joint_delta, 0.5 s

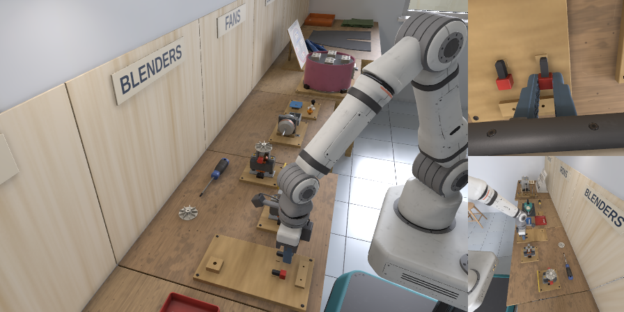R joints -52 24 118 0 39 44, 343 356 37, 0 0 -100, 14 -99 0, 15. Torso joints 386. Camera 185 915 695, 41 -73 -55, -87 -49 0

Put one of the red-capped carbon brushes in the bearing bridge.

R555449497503553855485
